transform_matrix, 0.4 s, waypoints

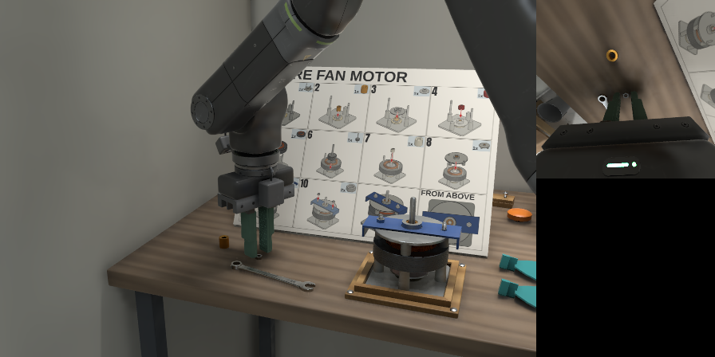R 306 484 21, 0 0 -100, 89 -46 0, 19. Base. Camera -423 157 383, 88 37 -30, 38 -92 -2
matrix: 0.461 0.887 0.000 0.306 0.887 -0.461 0.002 0.484 0.002 -0.001 -1.000 0.021; gripper: 0.019
base: 0.000 0.000 0.000

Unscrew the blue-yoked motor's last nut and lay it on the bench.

matrix: 0.708 0.706 0.000 0.306 0.706 -0.708 0.000 0.463 0.000 0.001 -1.000 0.054
